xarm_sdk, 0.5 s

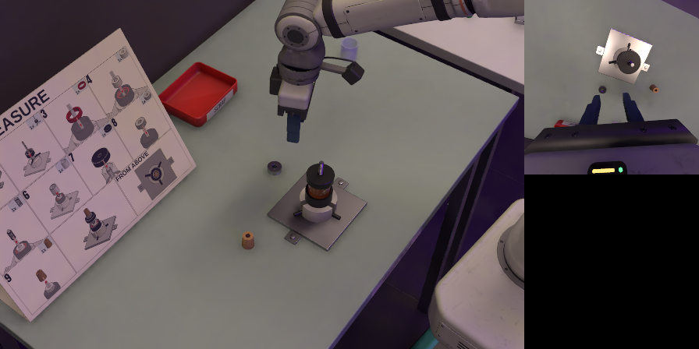R 478 204 168, 1 0 -100, -52 86 0, 39. Base. Camera -106 903 1108, 45 -47 -76, -72 -69 0
arm.set_servo_cartesian([478.4, 204.1, 168.4, -180.0, 0.5, -148.9])
arm.set_gripper_position(303)
base.move(0.0, 0.0, 0.0)

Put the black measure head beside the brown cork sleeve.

arm.set_servo_cartesian([410.9, 213.1, 145.5, -180.2, 0.0, -148.9])
arm.set_gripper_position(491)
base.move(0.1, 0.0, 0.0)
